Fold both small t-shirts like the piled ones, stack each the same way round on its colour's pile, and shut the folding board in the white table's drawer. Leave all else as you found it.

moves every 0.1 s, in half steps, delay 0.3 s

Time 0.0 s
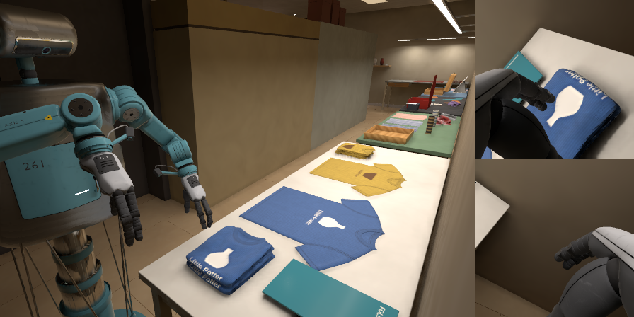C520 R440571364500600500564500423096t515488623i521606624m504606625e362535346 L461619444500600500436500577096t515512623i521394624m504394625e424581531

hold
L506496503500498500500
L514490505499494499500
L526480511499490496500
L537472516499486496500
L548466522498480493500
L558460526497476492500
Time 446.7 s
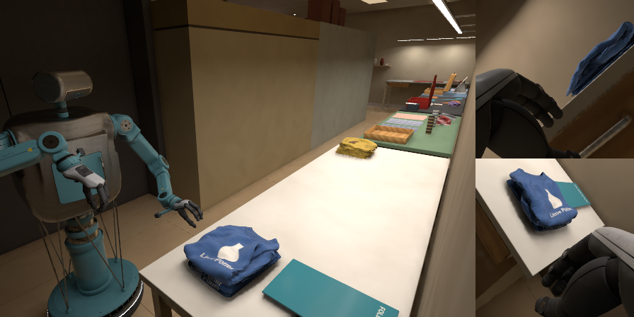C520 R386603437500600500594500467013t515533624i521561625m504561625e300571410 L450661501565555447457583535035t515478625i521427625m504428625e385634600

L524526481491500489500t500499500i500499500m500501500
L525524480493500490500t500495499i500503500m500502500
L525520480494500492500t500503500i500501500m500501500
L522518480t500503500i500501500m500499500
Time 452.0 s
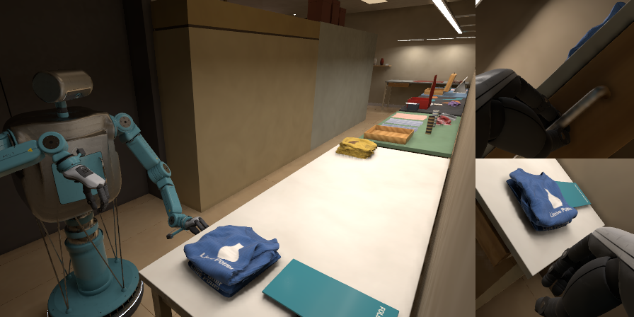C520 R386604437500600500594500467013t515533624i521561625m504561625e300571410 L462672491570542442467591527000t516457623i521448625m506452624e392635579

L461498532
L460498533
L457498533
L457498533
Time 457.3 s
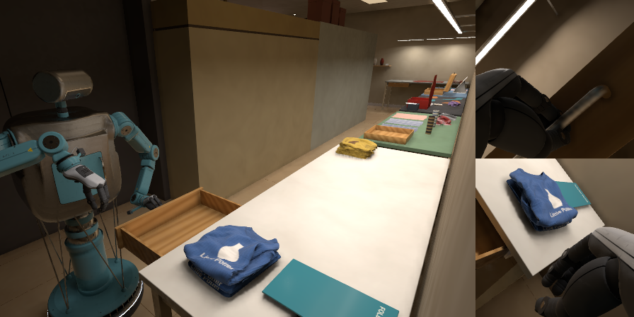C520 R386604437500600500594500467013t515533624i521561625m504561625e300571410 L399672544570542442467591527000t516457623i522448625m506452624e365623628

hold
hold
L483498512
L476498519
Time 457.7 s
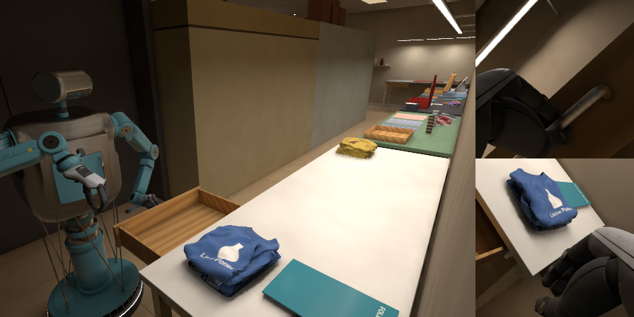C520 R386604437500600500594500467013t515533624i521561625m504561625e300571410 L396672545570542442467591527000t516457623i521448625m506452624e364623628

L471498522
L471498522
L471498522
L468498525t503473486i498521489
L460498530
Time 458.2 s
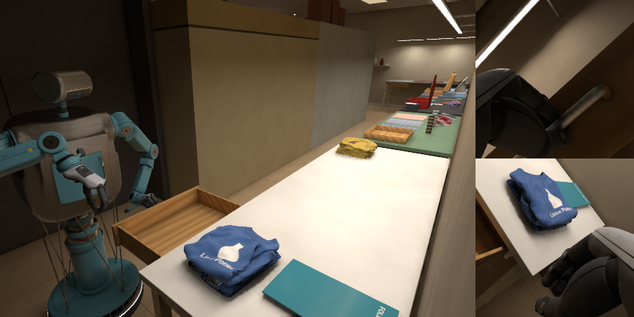C520 R386604437500600500594500467013t515533624i521561625m504561625e300571410 L394672548570542442467591527000t516457623i521448625m506452624e363622629

L454498533
L497498503500500500500
L499498501
L493496507
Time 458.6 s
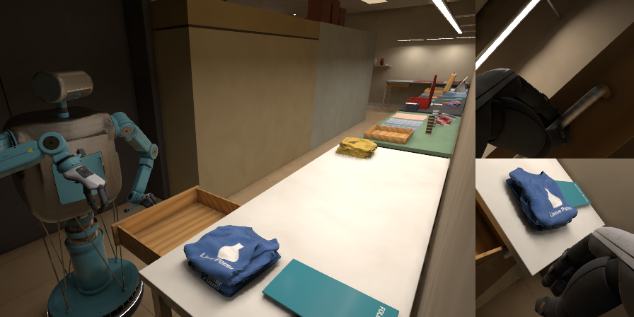C520 R387604436500600500594500467013t515533624i521561625m504561625e300571410 L393673548570542443467591526000t516455622i521443627m507448626e363622629

L492498509499500499500
hold
Lt502480490i499519492m498509495
Lt501492497i500508498m499503499
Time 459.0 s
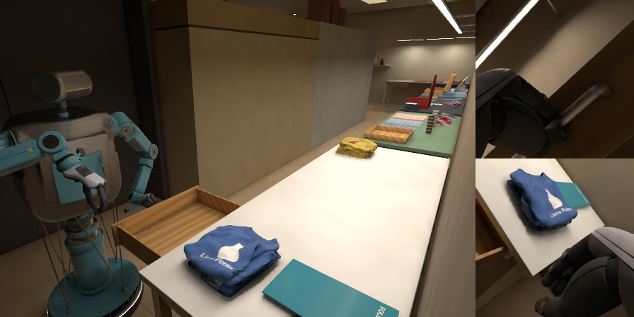C520 R386604437500600500594500467013t515533624i521561625m504561625e300571410 L394673548570542443467591527000t517455622i521445626m507450625e363622629

Lt500501500i501500500m501500500
Lt501501500i503500500m501499500
L492498506t500501500i501500499m501499499
Lt500502500i500500499m501499499
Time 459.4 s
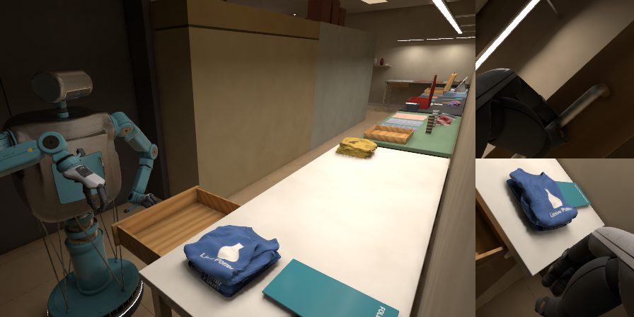C520 R386604437500600500594500467013t515533624i521561625m504561625e300571410 L394673548570542443467591526000t516455623i519444626m505449626e363622629

Lt500505500i500497499m501495499
Lt499514501i500491499m500489500
Lt499519501i500485498m499484498
Lt499515501i500488499m498484498
